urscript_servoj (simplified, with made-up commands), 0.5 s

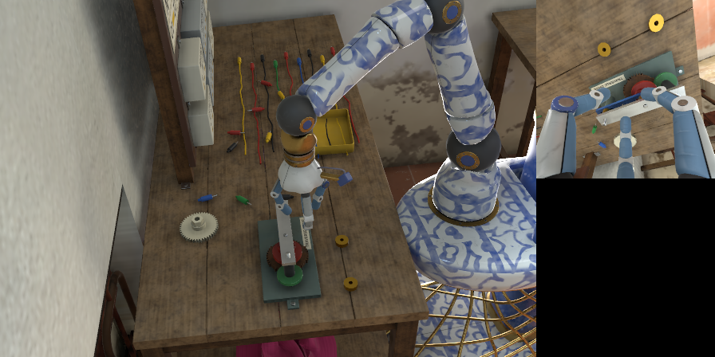R joints 36 14 51 109 -13 63 -10, 449 56 133, -1 0 -100, 87 49 -1, 51, tips 0 -33 147, 29 17 146, -29 17 147. Torso joints 399. Base. Camera 605 931 1037, -8 -74 -67, -98 18 -8
servoj([0.6287, 0.2469, 0.8902, 1.8980, -0.2185, 1.1024, -0.1663])
rq_move(164)
set_thumb([0.000, -0.033, 0.147])
set_index([0.029, 0.017, 0.146])
set_middle([-0.029, 0.017, 0.147])
set_torso([0.399])
set_base([0.000, 0.000, 0.0000])

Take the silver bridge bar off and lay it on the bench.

servoj([0.4621, 0.3951, 0.7568, 1.7553, -0.3010, 1.1123, 0.4715])
rq_move(163)
set_base([0.000, 0.000, 0.0001])
